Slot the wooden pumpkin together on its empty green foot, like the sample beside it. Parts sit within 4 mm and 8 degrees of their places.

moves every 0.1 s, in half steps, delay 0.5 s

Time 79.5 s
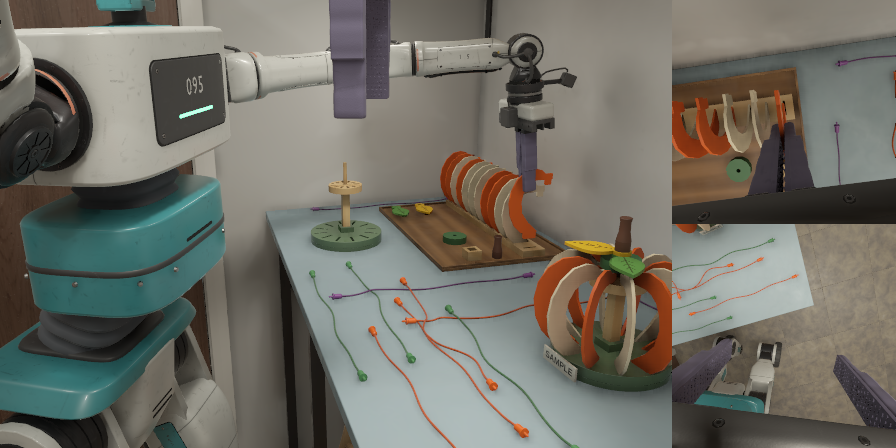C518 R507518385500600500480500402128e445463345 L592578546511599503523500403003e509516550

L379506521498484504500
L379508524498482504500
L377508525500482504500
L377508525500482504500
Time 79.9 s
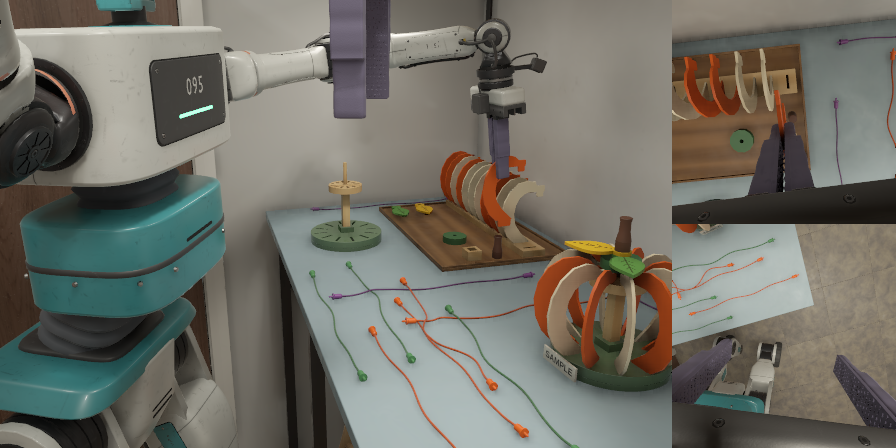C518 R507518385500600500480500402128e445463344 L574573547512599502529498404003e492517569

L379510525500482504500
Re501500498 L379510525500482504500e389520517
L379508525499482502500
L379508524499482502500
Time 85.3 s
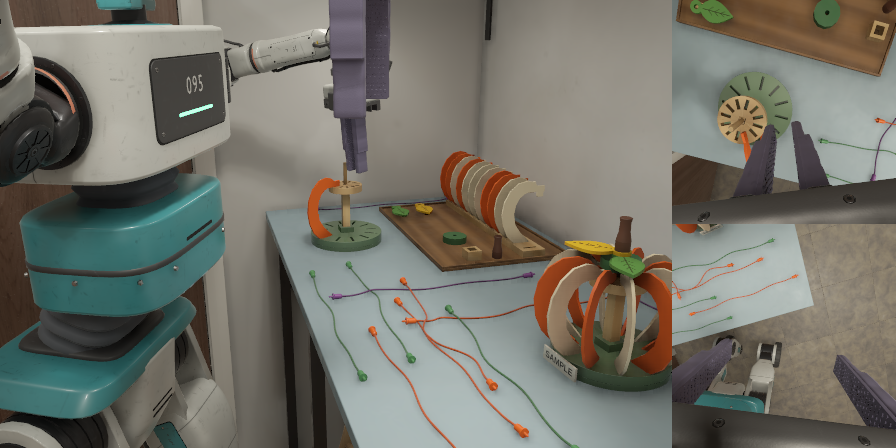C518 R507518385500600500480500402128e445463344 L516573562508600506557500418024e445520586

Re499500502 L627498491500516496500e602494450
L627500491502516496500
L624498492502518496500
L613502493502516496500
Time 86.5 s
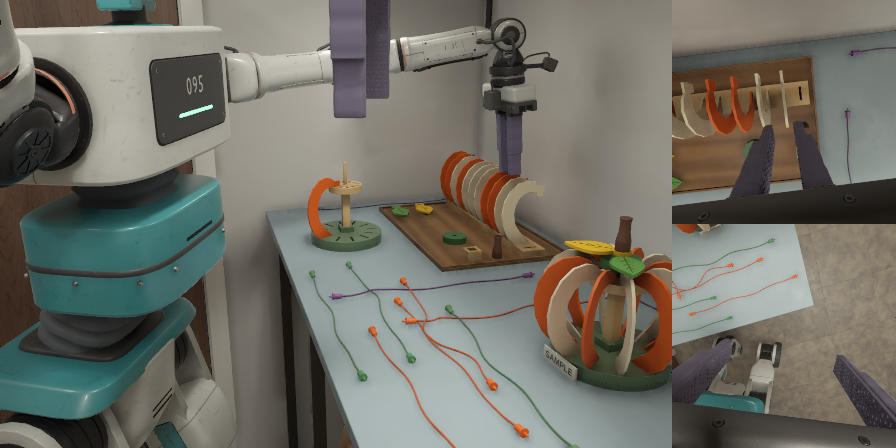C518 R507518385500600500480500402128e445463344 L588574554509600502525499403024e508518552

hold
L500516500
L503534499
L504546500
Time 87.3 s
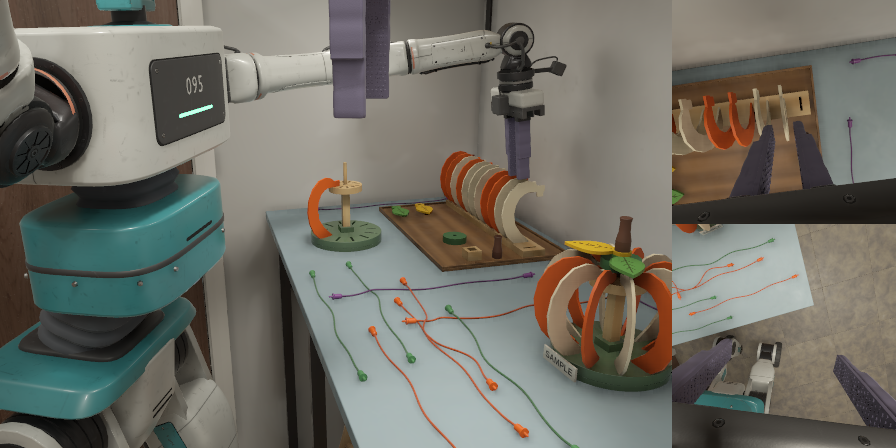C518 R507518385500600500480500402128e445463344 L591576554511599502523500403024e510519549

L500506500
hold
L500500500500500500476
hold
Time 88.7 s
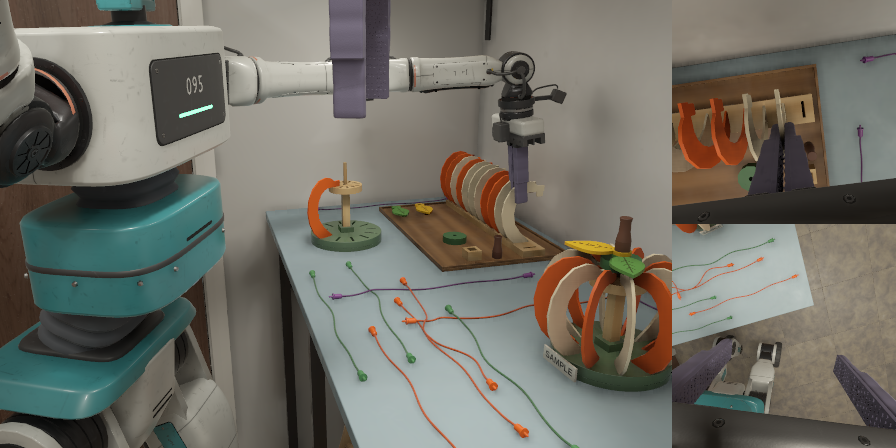C518 R507518385500600500480500402128e445463344 L592589554510599502523500403003e510524548

L480470499500492500500
L465476499497488501500
L439482497497482501500
L415490496496474503500
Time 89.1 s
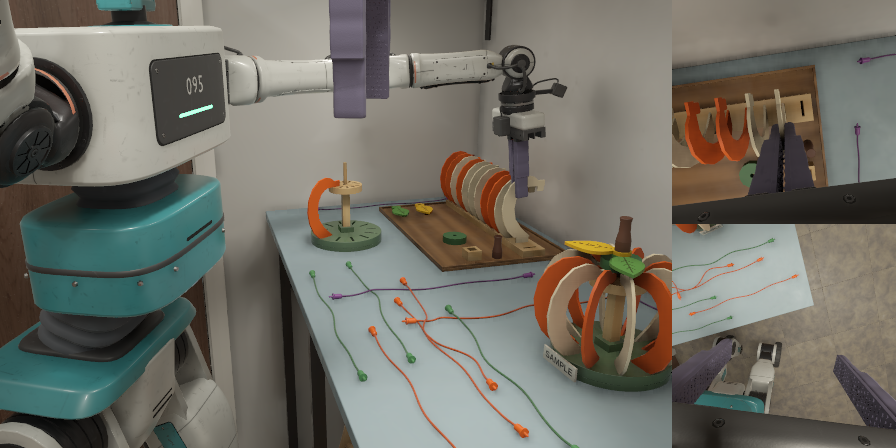C518 R507518385500600500480500402128e445463344 L592584554511599502523500403003e510522548

L394496499496468503500
L384498501496466503500
L378500505498464504500
L375502506497462505500
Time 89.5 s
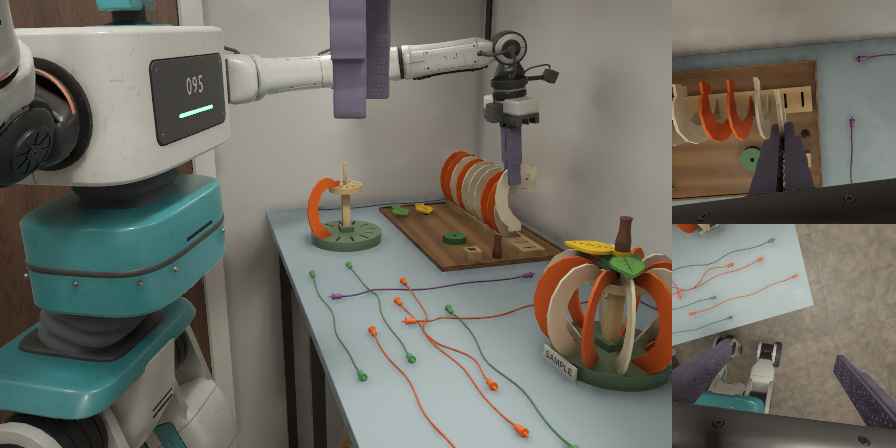C518 R507518385500600500480500402128e445463344 L587578554511599503530499405003e506521554

L376502508498462504500
L376500508498462504500
L376500508500462504500
L378500509501464503500
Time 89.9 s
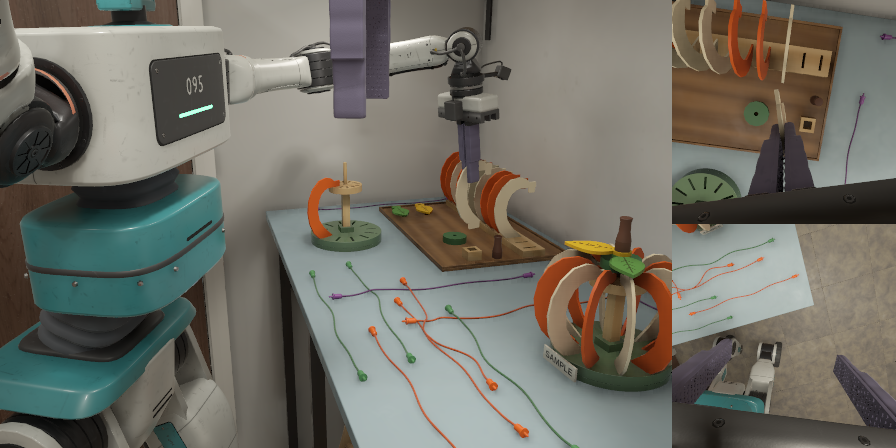C518 R507518385500600500480500402128e445463344 L564577554510599504552498414003e489522571

Re498500499 L378502509501464503500e393496515
L378502507499462502500e393502506
L388504506499464502500
L403506506501470503500
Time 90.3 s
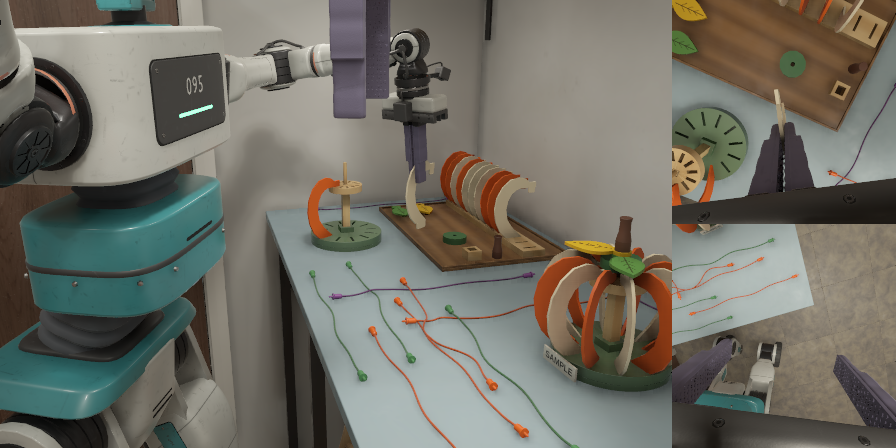C518 R507518385499600500480500402128e445463344 L537577556508600506574499433003e467521582

L433510505501476503500
L461514503500484500500
L484512501500492500500
hold
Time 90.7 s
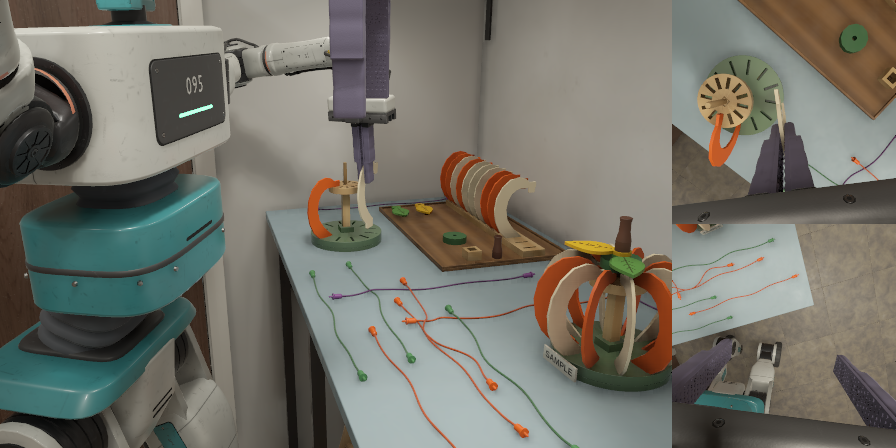C518 R507518385500600500480500402128e445463344 L510578558506599509589499455003e443520586

hold
hold
L499500502
L498504504
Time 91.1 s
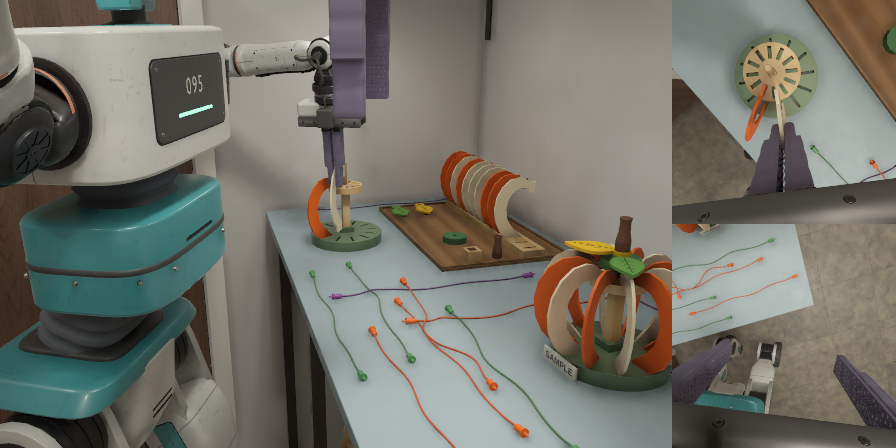C518 R507518385500600500480500402128e445463344 L497580559504599510595499470003e427519584

L499508506
L500508509
L498508508
L498510504
L500510500
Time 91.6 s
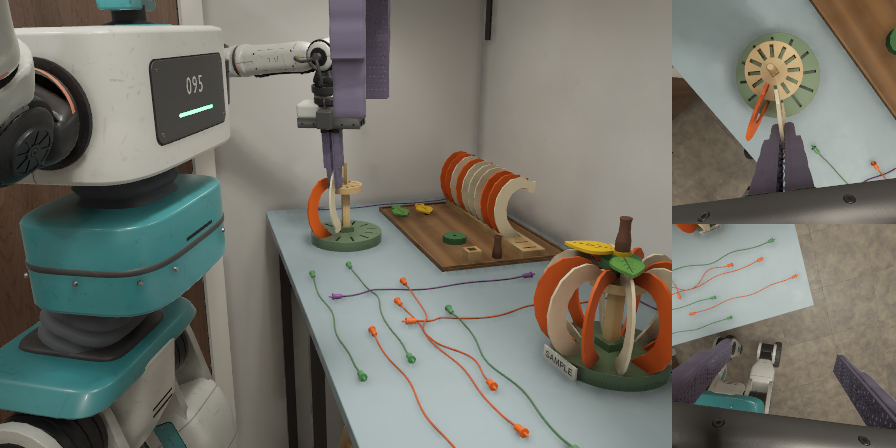C518 R507518385500600500480500402128e445463344 L497580559504599510595500470003e427518584

L500510500
L500512500
L500512500
L501510498
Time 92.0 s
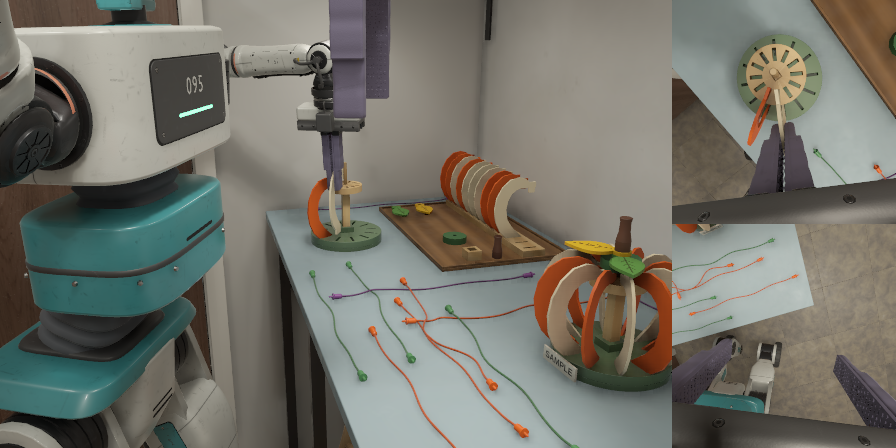C518 R507518385500600500480500402128e445463344 L497582561504599510595500470003e425518583

L501512498
L500518500
L502502501500500500500
hold
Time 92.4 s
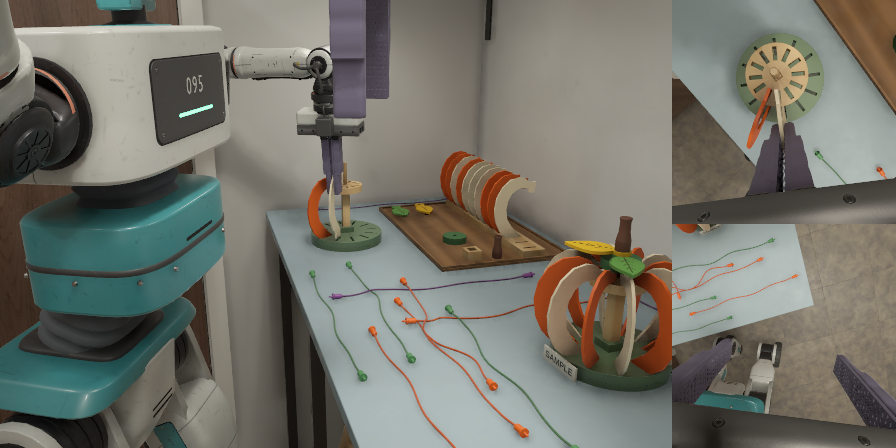C518 R507518385500600500480500402128e445463344 L497585561504599511595500470003e425518583

hold
hold
L500498500500500500500
hold
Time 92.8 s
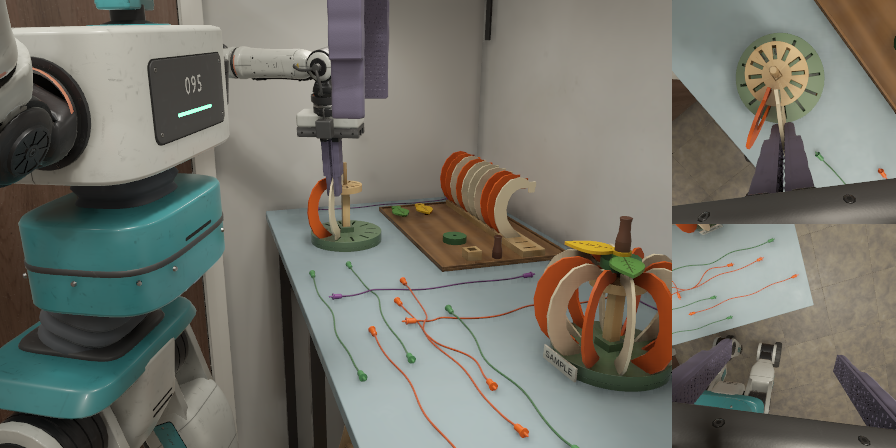C518 R507518384500600501480500402128e445463344 L497585561504599511595500470003e426518583

hold
L498498499
L498496499
L500496500
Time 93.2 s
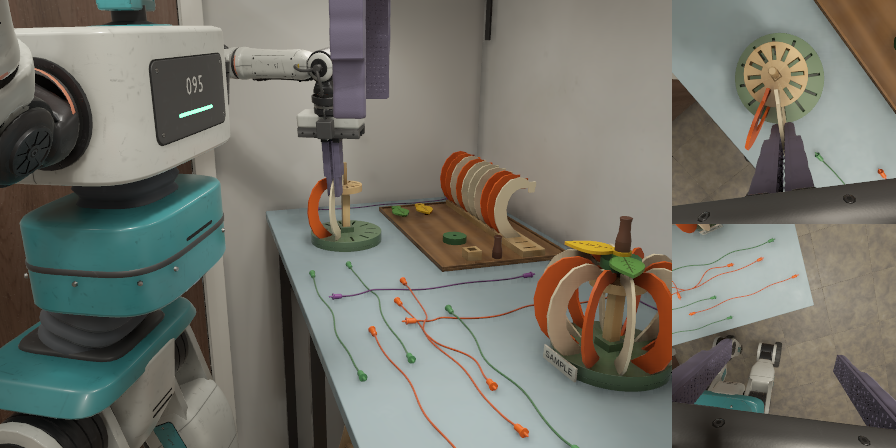C518 R507518385500600500480500402128e445463344 L497585561504599511595500470003e426518583

L500498500499500497500
L500502500
L498508499
L498512499
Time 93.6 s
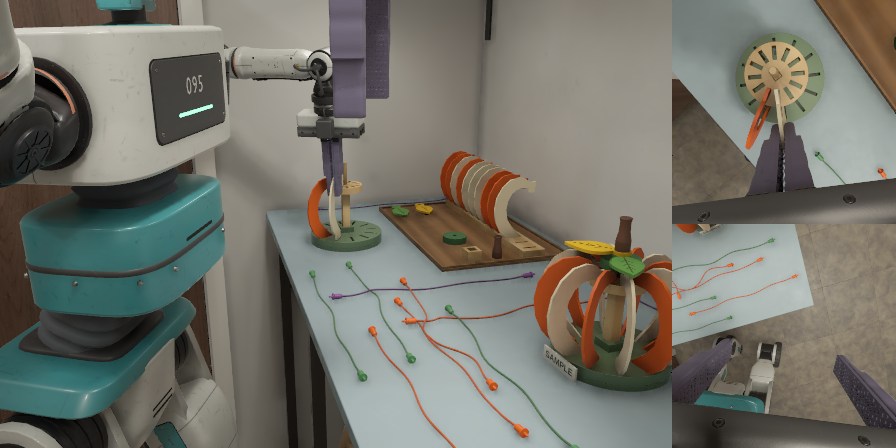C518 R507518385500600500480500402128e445463344 L497585561504599511595500470003e426518583

L500512500
L500510500
L500510500
L500510500
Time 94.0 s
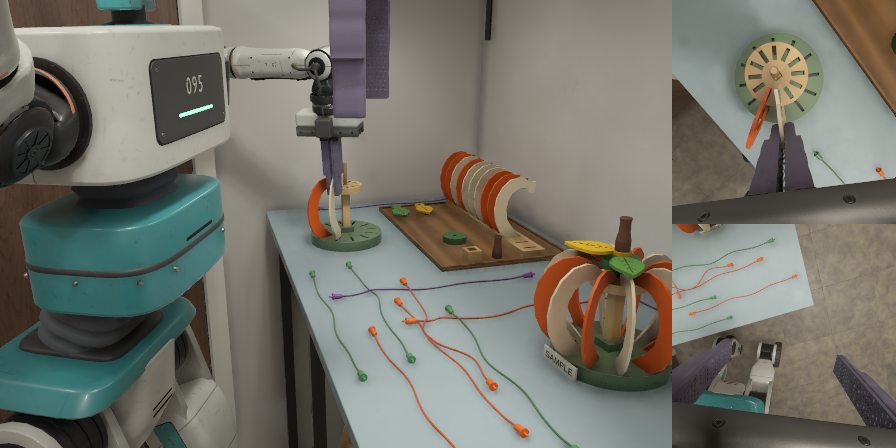C518 R507518385500600500480500402128e445463344 L497585561505599511595499470003e425517583

hold
hold
L500500500500500500517
hold
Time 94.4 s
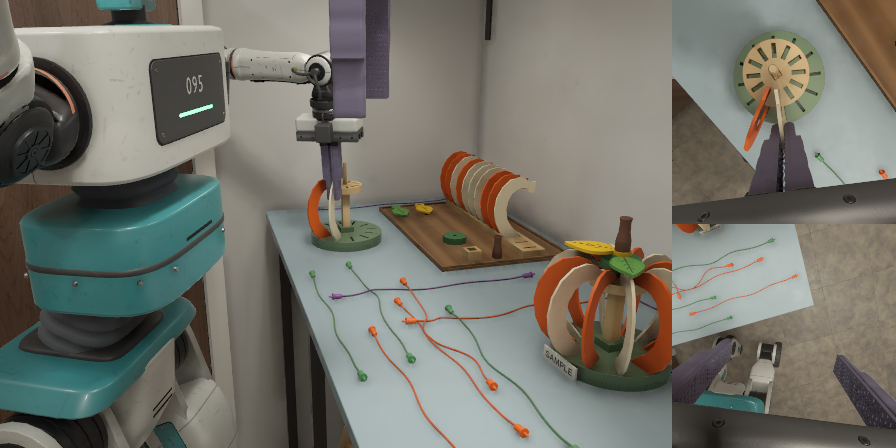C518 R507518385500600500480500402128e445463344 L497587561505599511595499470003e425517583

hold
hold
hold
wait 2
L498484499
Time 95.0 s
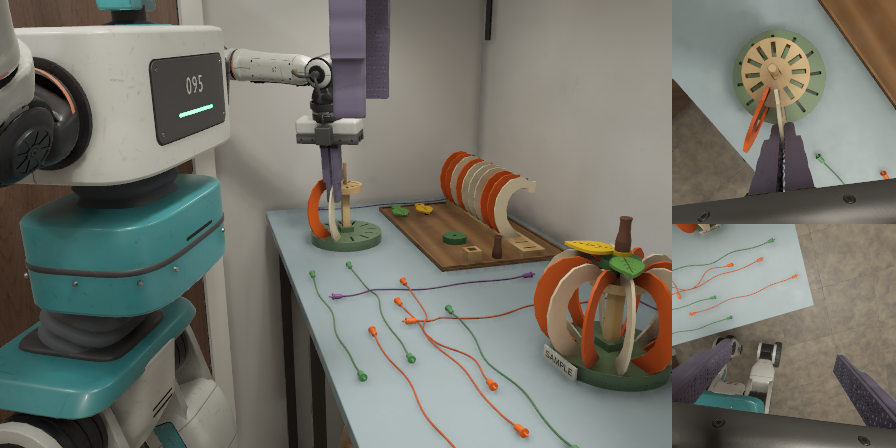C518 R507518385500600500480500402128e445463344 L497588561505599511595499470003e425517583

L497460496
L498448495
L501448494500502500500e508506502
L512456497500508500500e522510504
L531468500500514500500
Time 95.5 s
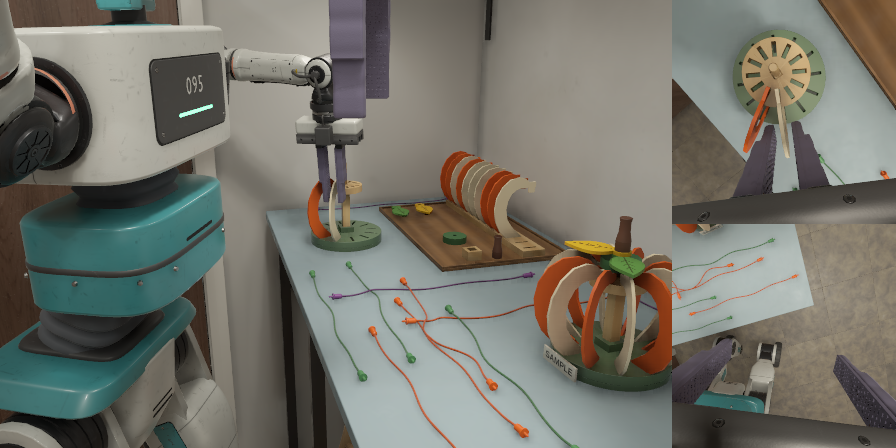C518 R507518385500600500480500402128e445463344 L497587561505599511595499470020e424517583

L564482507500522500500
L597492512500532500504
L617498515501538498500
L625500517502540496500
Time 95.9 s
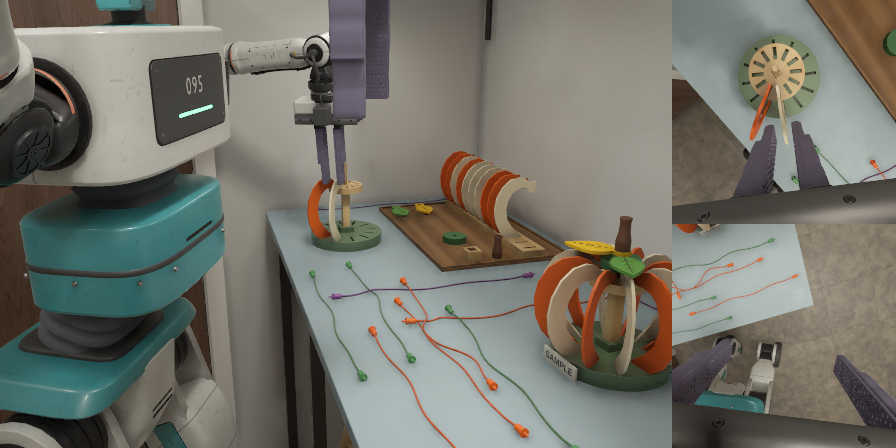C518 R507518385500600500480500402128e445463344 L497577560505599511595498469020e425518583

L627500517502540496500
L627500517503540495500
L627500517503540495500
L627500517505542494500
